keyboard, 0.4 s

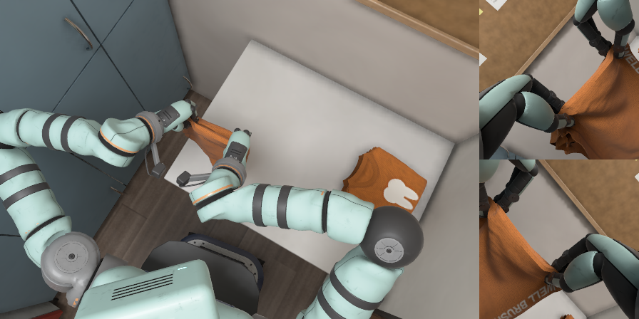R 2 814 230, 11 95 28, 38 -30 88, 0, tips 14 29 105, 18 42 105, 4 40 106. L -102 814 287, 26 94 21, -67 33 -66, 1, tips 14 -26 106, 18 -40 105, 3 -39 106. Base. Camera 1146, 0 97 23, 100 0 0

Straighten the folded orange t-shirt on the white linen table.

R> a19 f2 s24 k1 e1 L> a18 f3 s23 k1 e1 j1 x1 thumb -3 16 12 index 2 -10 7 middle -1 -5 4
